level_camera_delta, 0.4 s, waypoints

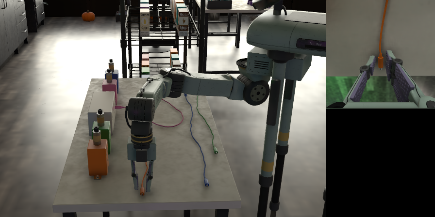R -62 764 1176, -1 100 -2, 100 1 2, 24. Base. Camera 793, 0 40 92, 100 0 0

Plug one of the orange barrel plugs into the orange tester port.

R500508500500500500500 B500500500
